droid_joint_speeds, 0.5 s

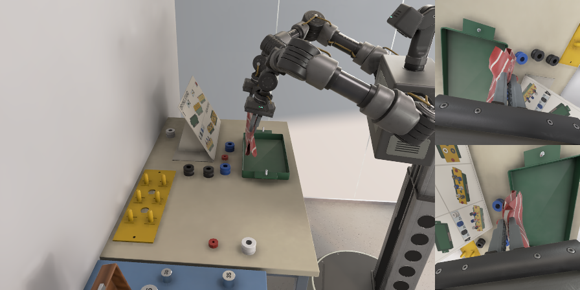R joints 115 17 -119 87 -62 14 -123, 628 -153 217, 22 6 -97, -94 -24 -23, 7. L joints 116 3 -114 91 -70 13 101, 572 62 218, 22 6 -97, 94 24 23, 4. Torso joints 769. Base. Camera 360 1275 838, 25 -83 -49, -96 -28 0

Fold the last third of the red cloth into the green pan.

[0.01, 0.01, 0.01, 0.02, 0.00, -0.01, 0.01, 0.95, 0.01, 0.01, 0.01, 0.02, -0.01, -0.01, 0.01, 0.98, 0.000, -0.027, 0.000, -0.078]
